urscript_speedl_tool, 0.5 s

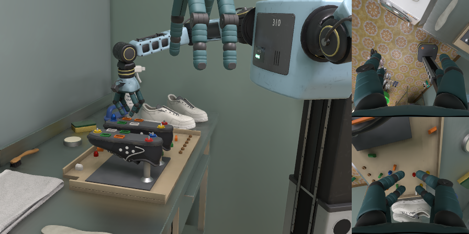R -161 360 1281, 6 99 11, -91 0 42, 21, tips 18 -19 131, 19 19 131, -19 19 131, -19 -19 131. L 33 51 486, 0 100 0, -23 0 97, 112, tips 19 66 131, 19 -66 131, -19 -66 131, -19 66 131. Base. Camera 1413, 1 28 96, 100 -3 0

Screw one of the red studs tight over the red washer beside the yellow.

speedl(in_tool([-0.096, 0.027, 0.148, -0.13, 0.06, -1.22]), a=5) # right
rq_move(207) # right
set_thumb([0.000, 0.000, 0.000]) # right
set_index([0.000, 0.000, 0.000]) # right
set_middle([0.000, 0.000, 0.000]) # right
set_ring([0.000, 0.000, 0.000]) # right
speedl(in_tool([0.000, 0.001, 0.000, 0.00, 0.00, 0.00]), a=5) # left
rq_move(0) # left
set_thumb([0.000, 0.000, 0.000]) # left
set_index([0.000, 0.000, 0.000]) # left
set_middle([0.000, 0.000, 0.000]) # left
set_ring([0.000, 0.000, 0.000]) # left
set_base([0.000, 0.000, 0.000])
